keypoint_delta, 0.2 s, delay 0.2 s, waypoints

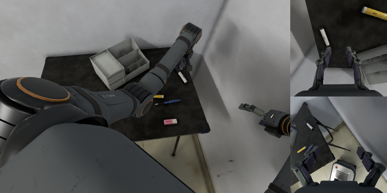R 427 560 254, -12 79 61, 81 43 -41, 106. L 158 583 530, -5 98 18, -98 -1 -22, 47. Camera 1451, 0 86 52, 100 0 0

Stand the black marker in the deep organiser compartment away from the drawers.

R499500500501499500501500500 L575509485490497503483496526
